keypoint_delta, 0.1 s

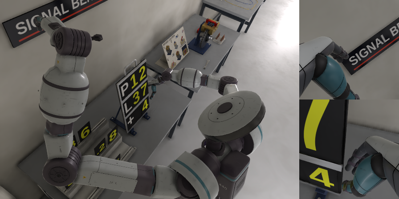R 146 1363 1157, -8 89 -46, -81 21 54, 27, tips 21 34 153, 30 81 154, 5 82 155. L -306 549 703, -34 87 36, 59 49 -64, 119, tips 21 14 152, 30 -130 154, 6 -130 154. Camera 1511, 9 77 63, 99 -11 0

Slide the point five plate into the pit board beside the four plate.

R540490505495502505502499500t500500500i500499500m500500500 L501500500
